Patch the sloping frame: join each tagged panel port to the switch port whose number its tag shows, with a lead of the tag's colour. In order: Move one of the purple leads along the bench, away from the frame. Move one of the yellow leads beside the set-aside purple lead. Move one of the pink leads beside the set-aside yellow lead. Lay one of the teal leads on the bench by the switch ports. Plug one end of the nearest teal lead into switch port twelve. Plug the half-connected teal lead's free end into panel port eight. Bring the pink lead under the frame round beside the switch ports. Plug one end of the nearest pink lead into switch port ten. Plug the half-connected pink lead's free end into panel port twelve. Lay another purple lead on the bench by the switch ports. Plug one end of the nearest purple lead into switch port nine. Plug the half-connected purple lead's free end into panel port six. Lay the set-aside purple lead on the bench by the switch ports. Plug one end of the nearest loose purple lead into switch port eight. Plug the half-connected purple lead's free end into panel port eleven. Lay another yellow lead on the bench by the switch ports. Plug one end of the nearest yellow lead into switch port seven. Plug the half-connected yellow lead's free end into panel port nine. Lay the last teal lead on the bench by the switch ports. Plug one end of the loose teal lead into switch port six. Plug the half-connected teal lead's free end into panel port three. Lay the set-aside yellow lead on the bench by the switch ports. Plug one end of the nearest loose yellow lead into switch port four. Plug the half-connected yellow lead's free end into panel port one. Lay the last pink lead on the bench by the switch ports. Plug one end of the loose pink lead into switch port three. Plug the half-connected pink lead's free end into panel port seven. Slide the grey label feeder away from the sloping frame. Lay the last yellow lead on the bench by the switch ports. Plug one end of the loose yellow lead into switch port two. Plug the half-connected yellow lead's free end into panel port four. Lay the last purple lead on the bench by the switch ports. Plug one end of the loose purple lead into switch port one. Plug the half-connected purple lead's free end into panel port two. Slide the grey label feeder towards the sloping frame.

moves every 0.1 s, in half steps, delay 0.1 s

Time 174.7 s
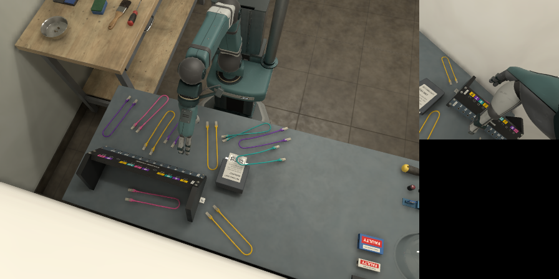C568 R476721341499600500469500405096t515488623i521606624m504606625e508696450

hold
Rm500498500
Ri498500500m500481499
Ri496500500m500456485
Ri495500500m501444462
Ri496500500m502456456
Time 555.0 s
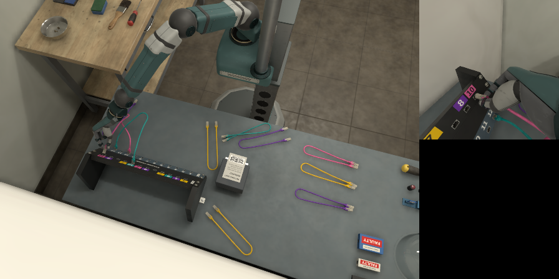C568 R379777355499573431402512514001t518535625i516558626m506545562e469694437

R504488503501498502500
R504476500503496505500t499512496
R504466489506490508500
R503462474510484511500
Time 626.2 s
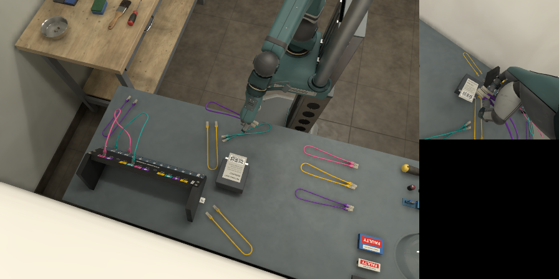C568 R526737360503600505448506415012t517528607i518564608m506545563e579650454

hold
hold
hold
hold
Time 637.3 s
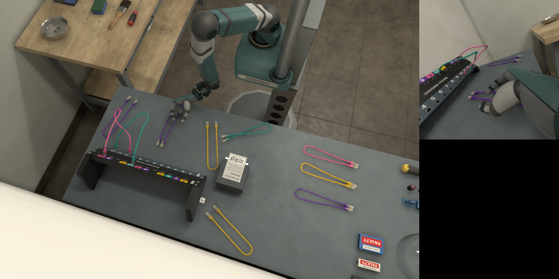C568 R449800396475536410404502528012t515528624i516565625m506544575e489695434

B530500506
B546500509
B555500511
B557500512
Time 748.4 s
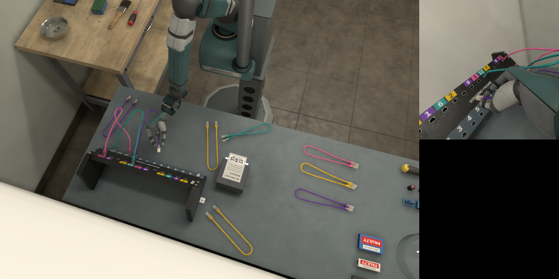C568 R436777356513545412401502486002t516534624i517558626m506545564e477675438

B444500501
B440500501
B443500501
B450500500
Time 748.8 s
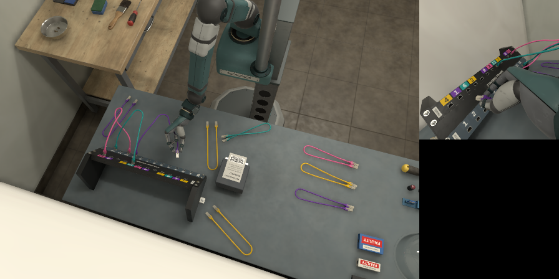C568 R457777349513545412401501486002t516534624i517558626m506545564e498675431

B461500500
B475500500
hold
hold
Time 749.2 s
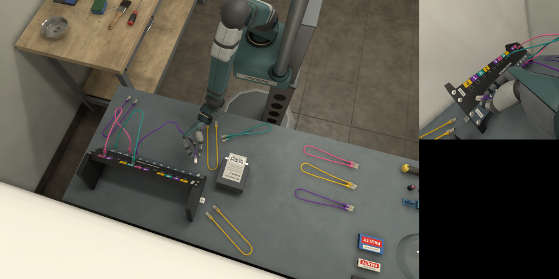C568 R474777344513545412401501486002t516534624i517558626m506545564e514675426

hold
hold
hold
hold
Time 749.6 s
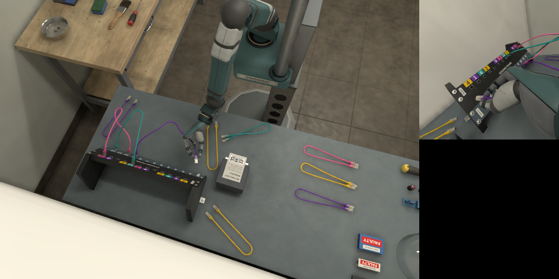C568 R474777344513545412401501486002t516534624i517558626m506545564e515675426

hold
R486500504500502500500
R470500512500506500500
R449500519500510500500
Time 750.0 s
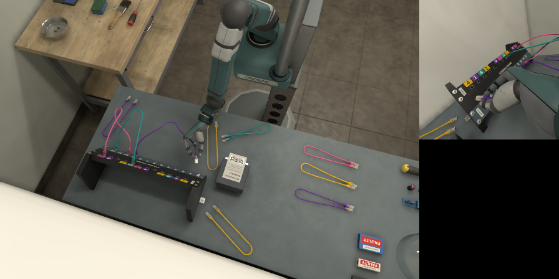C568 R473777344512545412401501487002t516534624i517558626m506545564e514675426

R434500524500512500500
R424500527500514500500
R417500530500516500500
R413500532500516500500
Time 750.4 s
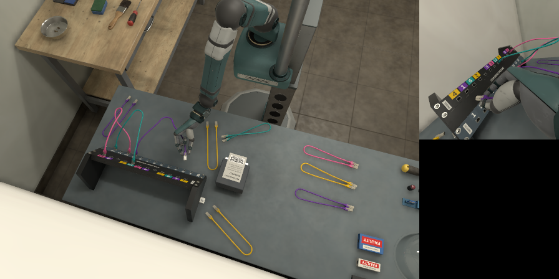C568 R463777347506545411400501494002t516534624i517558626m506545564e510676428

R415500531500516500500
R421500529500514500500
R429500527500512500500
R444500522500510500500
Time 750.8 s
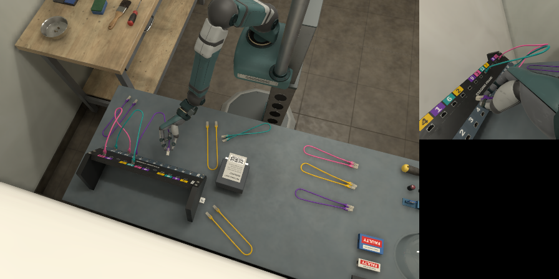C568 R443777353496545411400502506002t516534624i517558626m506545564e503679431

R459500517500508500500
R478500510
hold
R496498502
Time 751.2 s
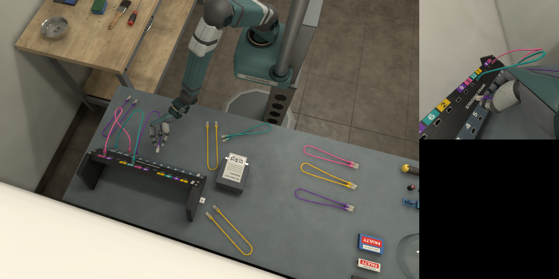C568 R435777356491545411401502511002t516534624i517558626m506545564e500680432

R498498501
B499500500
B492500500
B478500500
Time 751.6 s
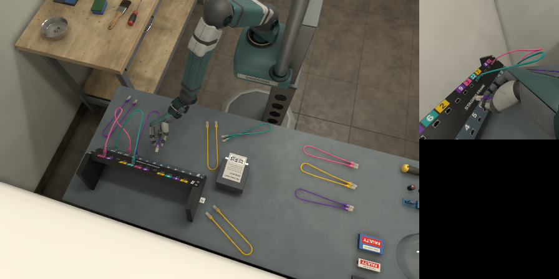C568 R434777356491545411401502511002t516534624i517558626m506545564e500680432

B463500501
B450500501
B443500501
B440500501
